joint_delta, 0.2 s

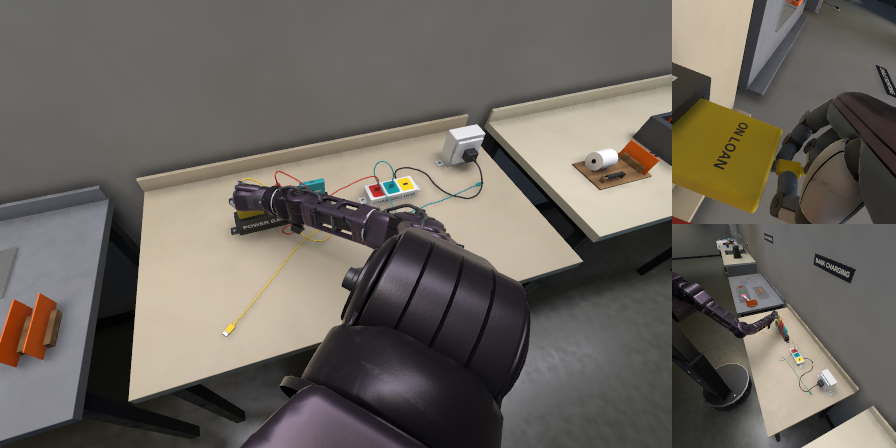R joints 5 45 -12 72 -32 6 6, 546 -434 132, 74 -55 -39, 62 78 10, 0, tips 10 32 88, 17 49 93, 5 38 52, -9 36 47, -18 35 43. Torso joints 804. Base. Head -61 53. Camera 85 -66 718, 29 -53 -80, -88 -48 0

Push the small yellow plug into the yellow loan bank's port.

R498498504494499505497500t505508497i501486492m500500500r500500500l501499501 B500500500 E501500
